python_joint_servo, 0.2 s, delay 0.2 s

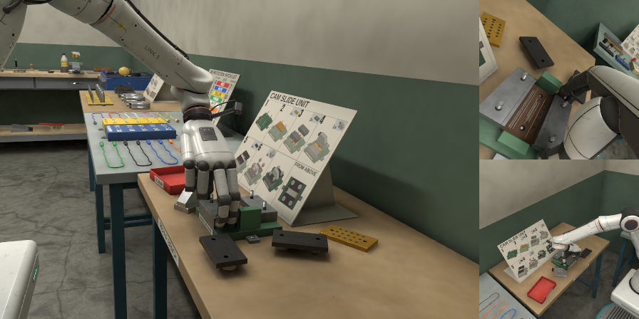R joints -33 24 99 -60 95 103, 549 166 45, 0 1 -100, 7 -100 -1, 101, tips 21 7 177, 33 129 178, 9 130 178, -14 57 89, -30 56 80. Torso joints 457. Base. Camera 316 -655 389, 32 91 -26, 95 -32 4
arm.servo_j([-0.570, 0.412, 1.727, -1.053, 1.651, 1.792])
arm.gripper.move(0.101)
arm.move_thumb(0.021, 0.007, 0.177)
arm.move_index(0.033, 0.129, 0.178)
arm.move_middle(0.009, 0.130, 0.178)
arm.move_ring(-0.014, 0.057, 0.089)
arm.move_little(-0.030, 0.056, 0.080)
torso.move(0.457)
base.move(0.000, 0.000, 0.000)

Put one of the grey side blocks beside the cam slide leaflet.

arm.servo_j([-0.570, 0.377, 1.703, -1.077, 1.715, 1.734])
arm.gripper.move(0.087)
arm.move_thumb(0.024, 0.059, 0.169)
arm.move_index(0.032, 0.102, 0.177)
arm.move_middle(0.009, 0.103, 0.174)
arm.move_ring(-0.015, 0.058, 0.082)
arm.move_little(-0.030, 0.058, 0.075)
